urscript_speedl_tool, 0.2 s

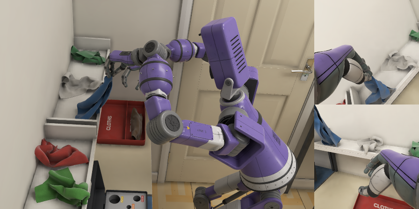R -29 979 1466, -17 83 -53, -98 -21 -1, 37, tips 15 21 124, 21 73 125, 4 73 125, -12 73 122. L -103 772 1239, -36 93 12, 88 37 -30, 0, tips 14 -41 125, 21 -48 124, 4 -52 126, -13 -47 121. Base. Camera 1305, 6 59 80, 100 -9 0

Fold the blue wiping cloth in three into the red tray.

speedl(in_tool([-0.045, -0.021, 0.070, 0.08, 0.33, 0.05]), a=5) # right
rq_move(156) # right
set_thumb([0.000, 0.000, 0.000]) # right
set_index([0.000, 0.000, 0.000]) # right
set_middle([0.000, 0.000, 0.000]) # right
set_ring([0.000, 0.000, 0.000]) # right
speedl(in_tool([0.020, 0.082, -0.065, 0.10, -0.08, -0.28]), a=5) # left
rq_move(255) # left
set_thumb([0.000, 0.000, 0.000]) # left
set_index([0.000, 0.000, 0.000]) # left
set_middle([0.000, 0.000, 0.000]) # left
set_ring([0.000, 0.000, 0.000]) # left
set_base([0.000, 0.000, 0.00])
